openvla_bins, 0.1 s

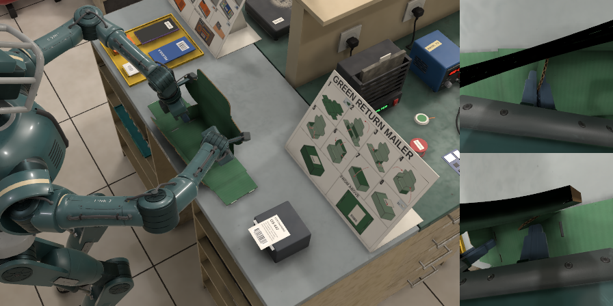R -28 -19 1709, 6 1 100, 52 86 -4, 0. L -143 -115 1802, 28 47 84, 37 75 -55, 2. Base. Camera 2278, -1 -58 -82

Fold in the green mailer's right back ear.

129 127 112 128 128 128 0 128 128 128 128 128 128 0 128 128 128
